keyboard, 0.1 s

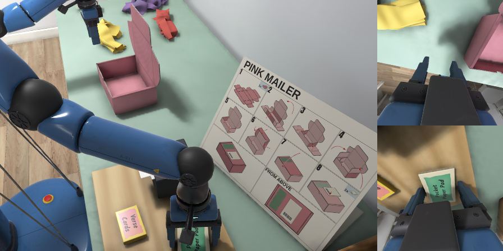R 8 685 362, 0 99 -11, 100 0 4, 85. L -363 591 1135, 0 100 0, 42 0 -91, 55. Base. Camera 713, 0 68 73, 100 0 0

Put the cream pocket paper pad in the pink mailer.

R> x20
